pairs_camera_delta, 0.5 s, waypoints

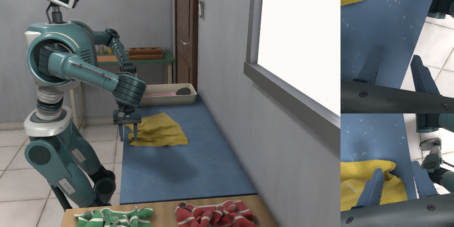R -173 102 1376, 1 93 37, -99 5 -10, 44. L -205 -25 1704, 3 93 36, -99 7 -10, 46. Base. Camera 1428, -2 -93 -37

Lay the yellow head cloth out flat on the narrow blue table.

R: position x=+27 y=-50 z=+14 rotation rx=-1.2 ry=-9.8 rz=-5.0 grip=+13 | L: position x=-6 y=-39 z=-24 rotation rx=-0.3 ry=-16.8 rz=-6.5 grip=+12
